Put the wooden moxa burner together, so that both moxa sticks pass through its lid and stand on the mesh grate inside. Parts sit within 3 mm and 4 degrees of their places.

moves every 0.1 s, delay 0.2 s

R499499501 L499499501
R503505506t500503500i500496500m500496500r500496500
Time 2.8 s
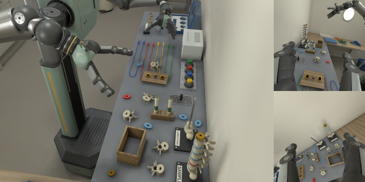C543 R481624405585549483459543419126t500425645i523574647m500574647r477574647e347608429 L529676559480507402403487519126t500576645i523426647m500426647r477426647e476680663

R510514514501500500500t500507500i500493500m500493500r500493500
R517523522502501502500t500510500i500490500m500490500r500490500
R522529528504502504500t500511500i500490500m500490500r500490500
R525531531507503505500t500509499i500490499m500490499r500490499
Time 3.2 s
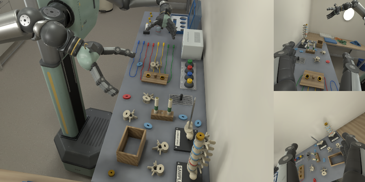C543 R486630411585551483458543420118t500431646i523566647m500566647r477566647e351608426 L529676559480507402403487519126t500576645i523426647m500426647r477426647e476680663

R526532533510504507500t500507499i500490499m500490499r500490499
R524530532511504508500t500506500i500489500m500489500r500489500
R522527528510504509500t500506500i500489500m500489500r500489500
R519524524510505508500t500507500i500488500m500488500r500488500
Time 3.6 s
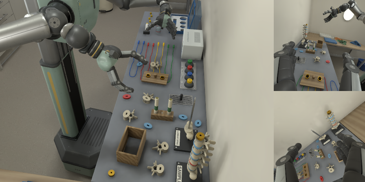C543 R497644424578561487450549429095t500440645i523554646m500554646r477554646e370612413 L529676559480507402403487519126t500576645i523426647m500426647r477426647e476680663

R516520520509505507500t500508500i500488500m500488500r500488500e568547481
R513516518507504506500t500509500i500488500m500488500r500488500e557532490
R512514517505504506500t500510500i500488500m500488500r500488500e543511496 Le500500500
R511513517505504506500t500510500i500488500m500488500r500488500e533496498 Le500500500
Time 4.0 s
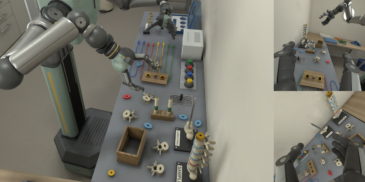C543 R505654433570571491440552440074t500448645i523540647m500540647r477540647e397629405 L529676558480507402403487519126t500576645i523426647m500426647r477426647e475680663

R514516520507504507500t500510500i500488500m500488500r500488500e534491500 Le500500500
R518522523508506508500t500510500i500488500m500488500r500488500e540489502 Le501499500
R521525525508507509500t500510500i500495500m500495500r500495500e545490505
R523528528509508511500t500511500i500495500m500495500r500495500e549490508 L500500500
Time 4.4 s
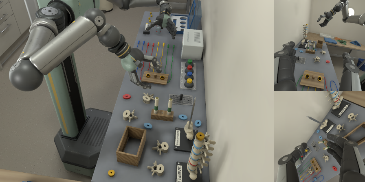C543 R512662442562578494430551450050t500458645i523526647m500526647r477526647e413625405 L529676559480507402403487519126t500576645i523426647m500426647r477426647e475680663

R525531532510509512500t500512499e552488512
R526531533510509512500t500513499e551486516
R525532532510509512500t500504499i500497500m500497500r500497500e549486520
R525533531509510513500t500513496i500492498m500492498r500492498e548483524
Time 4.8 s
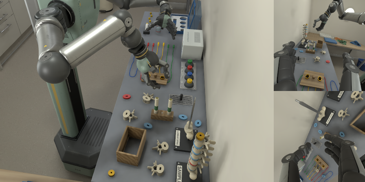C543 R523675455546589499416544467033t500471645i523521647m500521647r477521647e435620410 L530676559480507402403487519126t500576645i523426647m500426647r477426647e475679663

R525533531508510513500t500502500i500501500m500501500r500501500e548485528
R526533531507511513500i500501500m500501500r500501500e549489533
R525535530507511513500t500500502i500504501m500504501r500504501e547497536
R524535529507511513500e545501540
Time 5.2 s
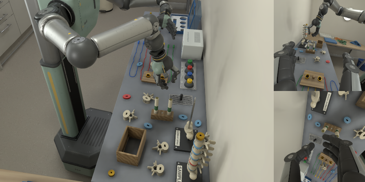C543 R535691469528596505405528486025t500477644i523519646m500519646r477519646e456614422 L529676559480507402403487519126t500576645i523426647m500426647r477426647e475679663

R524536529506510512500e543511542
R524536528505509511500e541518546
R522539528504509510500e537525548
R521537525502507507500
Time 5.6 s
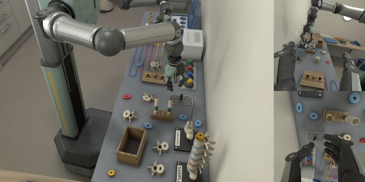C543 R546707483509599512400509503026t500477645i523521647m500521647r477521647e475617440 L529676559480507402403487519126t500576645i523426647m500426647r477426647e475679663

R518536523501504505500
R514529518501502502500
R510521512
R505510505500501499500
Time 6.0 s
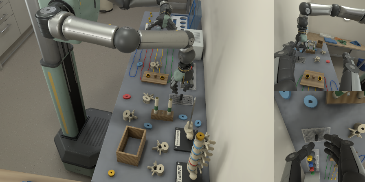C543 R554723493501599514401500510025t500478645i523521647m500521647r477521647e486628459 L530676559480507402403487519126t500576645i523426647m500426647r477426647e475679663

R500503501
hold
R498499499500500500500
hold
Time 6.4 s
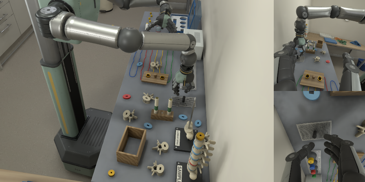C543 R556726495502599514401500511025t500478645i523521647m500521647r477521647e487630462 L529676559480507402403487519126t500576645i523426647m500426647r477426647e475679663

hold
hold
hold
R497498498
